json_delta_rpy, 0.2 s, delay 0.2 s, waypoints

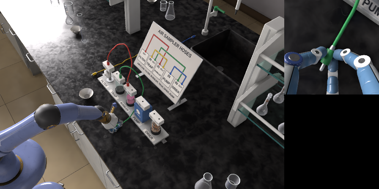R 605 219 837, 34 26 -90, 47 -88 -8, 10, tips 0 -17 148, 8 7 148, -8 7 147. Base. Camera 587 -695 2152, 12 64 -76, 98 -18 0

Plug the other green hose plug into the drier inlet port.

{"arm": {"position": {"x": -0.2, "y": -0.2, "z": -2.2}, "rotation": {"roll": -0.2, "pitch": 0.4, "yaw": 0.1}, "grip": 0.00, "thumb": {"thumb_x": 0.0, "thumb_y": 10.5, "thumb_z": -3.4}, "index": {"index_x": -2.8, "index_y": -11.7, "index_z": -5.3}, "middle": {"middle_x": 2.4, "middle_y": -15.2, "middle_z": -2.1}}, "base": {"forward": -0.2, "left": 0.4, "turn_left": 0.0}}
